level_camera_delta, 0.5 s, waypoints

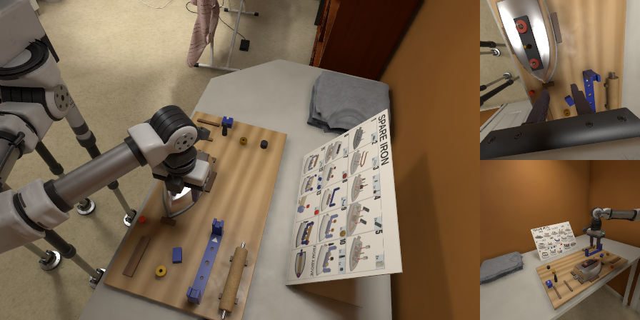R -86 599 341, 0 100 1, 96 0 -27, 42. Base. Camera 752, 6 80 60, 100 -7 0

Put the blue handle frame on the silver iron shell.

R554529387499501500500 B500500500
